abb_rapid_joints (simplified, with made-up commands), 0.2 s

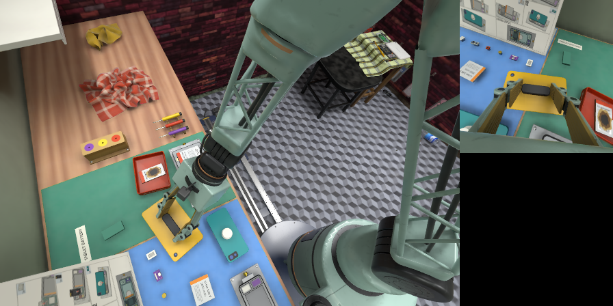R joints -36 30 140 -82 -35 -163, 377 484 38, -15 58 -80, 97 25 0, 79. Torso joints 19. Camera 221 424 750, 38 -27 -89, -44 -89 8
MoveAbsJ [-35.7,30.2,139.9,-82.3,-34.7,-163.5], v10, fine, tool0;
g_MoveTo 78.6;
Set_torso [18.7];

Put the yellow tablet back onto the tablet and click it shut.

MoveAbsJ [-35.8,29.6,139.8,-83.1,-34.5,-162.4], v30, fine, tool0;
g_MoveTo 68.4;
